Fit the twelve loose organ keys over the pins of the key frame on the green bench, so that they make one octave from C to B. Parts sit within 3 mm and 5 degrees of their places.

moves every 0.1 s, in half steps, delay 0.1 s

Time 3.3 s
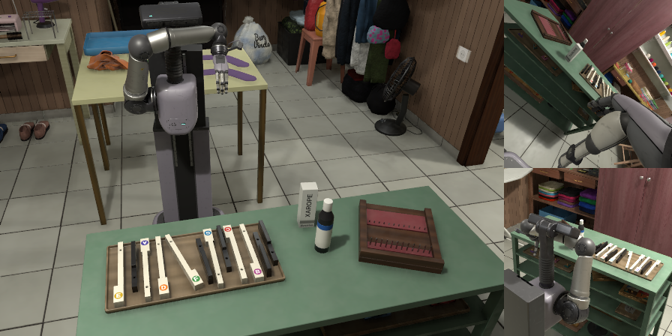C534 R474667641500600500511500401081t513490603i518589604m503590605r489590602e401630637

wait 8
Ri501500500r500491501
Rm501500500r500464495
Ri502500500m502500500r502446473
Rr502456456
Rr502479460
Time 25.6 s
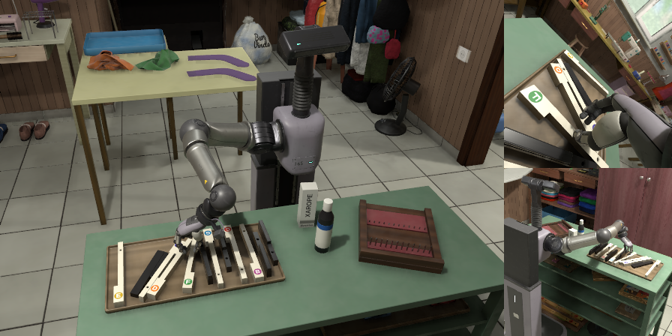C534 R458722475500600500400500503018t512524604i520555605m505555605r491534555e458667545

R501542502
R501532502
R501518502
hold
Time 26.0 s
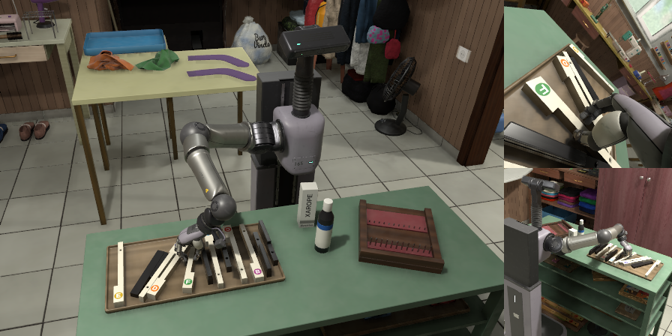C534 R458729475500600500400500503018t512524604i520555605m505555605r491534555e458668544

hold
hold
hold
Rt500505500i500495500m500495500
hold
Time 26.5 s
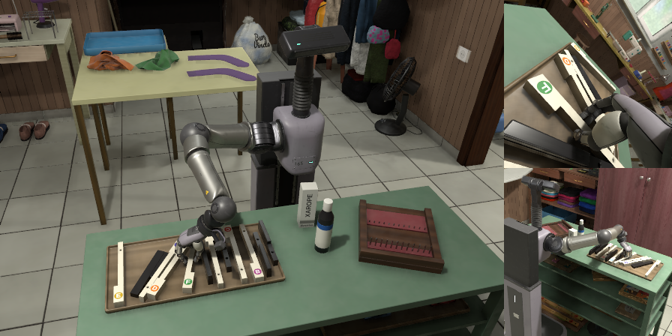C534 R458729475500600500400500503018t512524604i520555605m505555605r491534555e458668544

Rt500505500i500494500m500495500
Rt500499500i500496500m500499500
Rt501505499i500497499m500498499
Rt501510497i499496498m500496498r500500498
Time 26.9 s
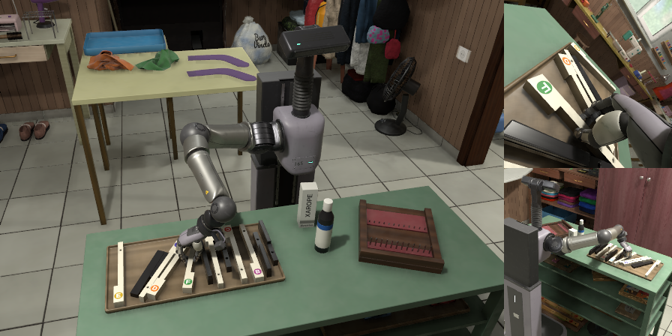C534 R458729475500600500400500503012t512526605i520550606m505551606r491534555e458668544

Rt502515495i499495497m500494497
Rr500500497
R501492502t501513496i499493498
R501482502m499494497r500500498
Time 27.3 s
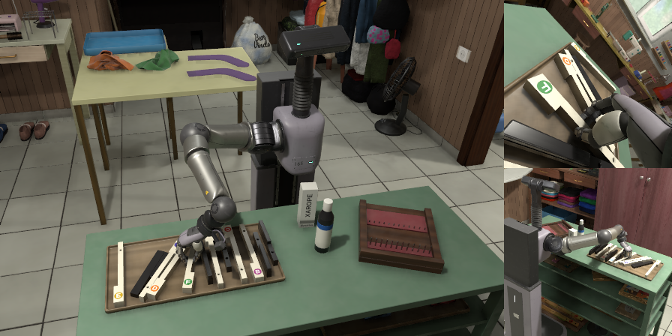C534 R458730475500600500400500503009t513528604i520550605m506550605r491534553e458668544

R503462500r500500498
R503440500
R504426502m500494498r500500498e500484510
R502428503
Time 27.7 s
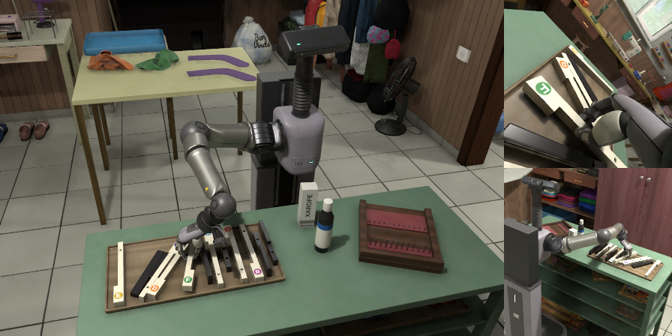C534 R458724475500600500400500503009t512528604i520550605m505550605r491534551e458666545

R501442502r500501498
R501464502
hold
Rr500501498
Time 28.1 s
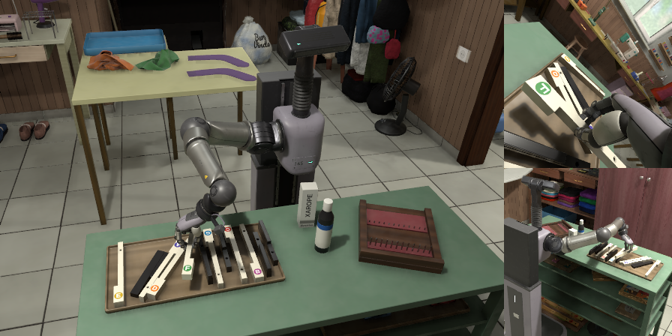C534 R459715475500600500400500503009t512528604i520550605m505550605r491535549e458664546

hold
R501498502
hold
hold
R513490501500498500500
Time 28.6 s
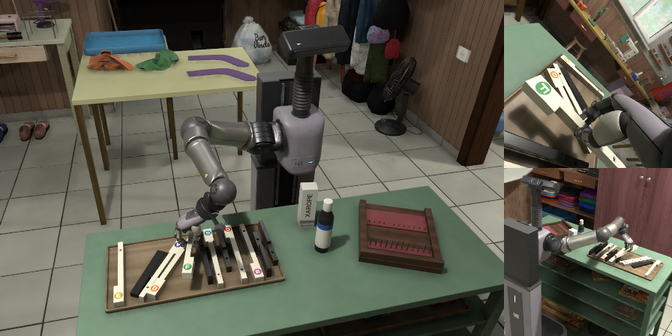C534 R459715475500600500400500503009t512528604i520550605m505550605r491536547e458664546

R532484500500496500500
R564478497500486500500
R595476493500474500500
R624476489500458500500e535474480
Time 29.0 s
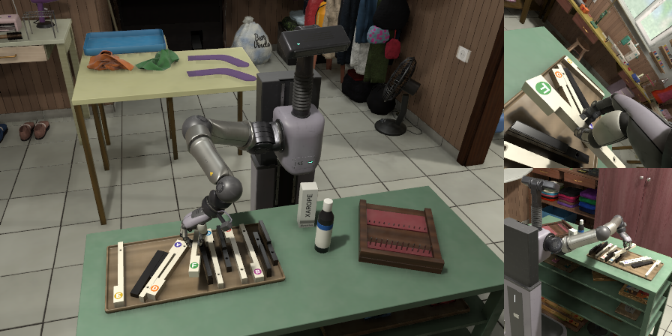C534 R466712475500600500400500497009t512528604i520550605m505550605r491536547e461661545

R646476486500446500500e543472477
R658476482500434500500e547472477
R664476481500426500500e552472476
R667476481500420500500e553474475
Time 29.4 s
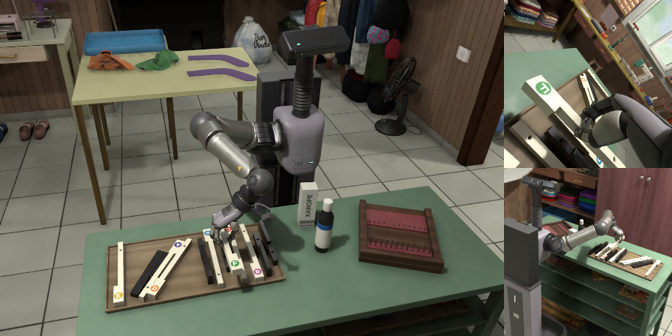C534 R490709472499600500407499464009t512528604i520550605m505550605r491536547e468657541

R669476480500416500500e554476477
R670474482500414500500e554480477
R669474484500410500500e554484477
R669472487499408498500e551488479
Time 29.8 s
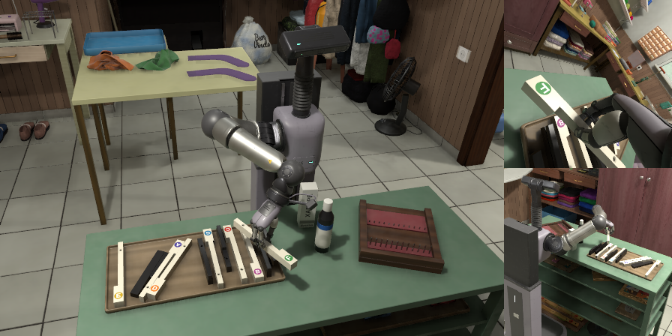C534 R517705468499600500433499425009t512528604i520550605m505550605r491536547e478653537

R668474493499404498500e550492480
R668476503497402500500e547498480
R667478513497398500500e544502479
R668482527497396500500e543508477
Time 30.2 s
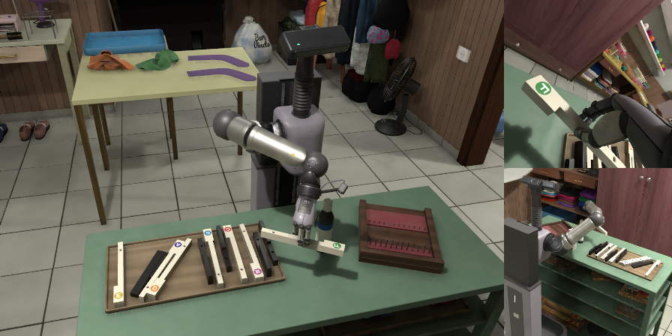C534 R544702468499600499481499402009t512528604i520550605m505550605r491536547e486652534

R666488538499394498500e542512476
R661496553499396498500e541516474
R655504565499398498500e544520472
R649512577499402498500e547524472
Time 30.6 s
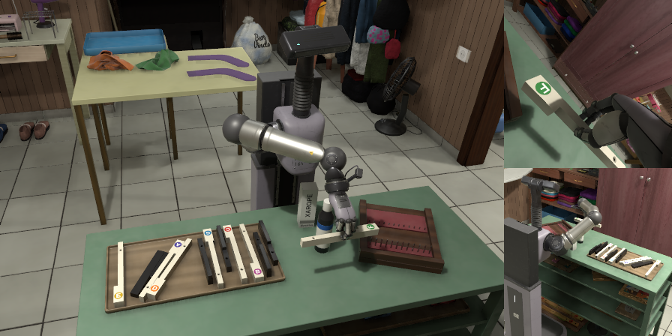C534 R570701476499600499538499408009t512528604i520550605m505550605r491536547e493654530

R644518585499404498500e553530471
R640526593499408498500e560534470
R636530598499412498500e567538470
R630536599499420498500e574542473
